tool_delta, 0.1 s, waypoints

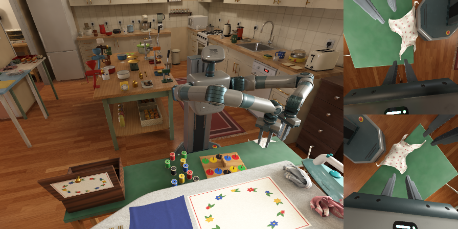R 546 794 881, 2 100 -1, 77 -1 -64, 35. L 690 795 945, -1 100 0, -30 -1 95, 25. Base. Camera 1633, -2 54 84, 100 3 0

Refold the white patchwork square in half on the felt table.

R501501505500500501496 L501501505500500500500 B500500500
